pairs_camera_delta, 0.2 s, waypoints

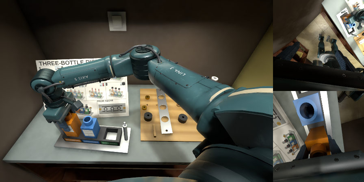R -269 127 517, 0 75 67, -9 66 -74, 50. L -381 -5 18, 0 75 66, 82 -38 43, 110. Base. Head -35 41. Camera 550, 0 -75 -66

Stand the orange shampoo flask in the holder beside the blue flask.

R: position x=+0 y=+4 z=+3 rotation rx=+0.0 ry=+0.0 rz=+0.1 grip=-5 | L: position x=+0 y=+0 z=+0 | base forward=+0 left=+0 turn_left=+0.0 | head pan=+0.1 tilt=-0.1
